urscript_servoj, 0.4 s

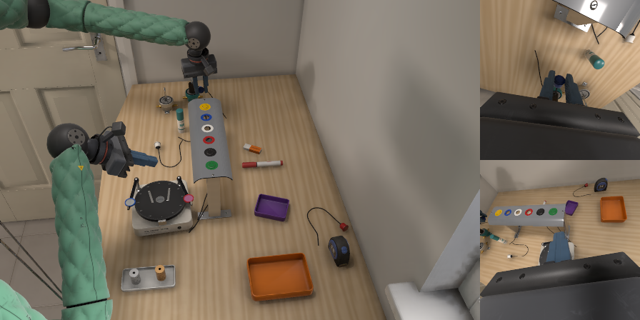R joints 16 25 -58 138 -23 -100 60, 537 -35 282, 81 -8 -58, -10 -100 -1, 0. L joints 55 45 -67 85 63 -83 -68, 844 342 151, 4 3 -100, -97 25 -3, 21. Torso joints 925. Base. Camera 341 -825 1078, 35 61 -71, 88 -48 1
servoj([0.2738, 0.4412, -1.0072, 2.4157, -0.4078, -1.7505, 1.0416]) # right
rq_move(255) # right
servoj([0.9518, 0.7862, -1.1752, 1.4901, 1.1025, -1.4564, -1.1794]) # left
rq_move(207) # left
set_torso([0.925])
set_base([0.000, 0.000, 0.0000])

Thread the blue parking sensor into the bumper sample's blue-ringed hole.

servoj([0.2733, 0.4419, -1.0067, 2.4149, -0.4074, -1.7494, 1.0423]) # right
servoj([0.9228, 0.8630, -1.0511, 1.6395, 1.1926, -1.3658, -0.9344]) # left
rq_move(254) # left
set_base([0.000, 0.000, 0.0004])
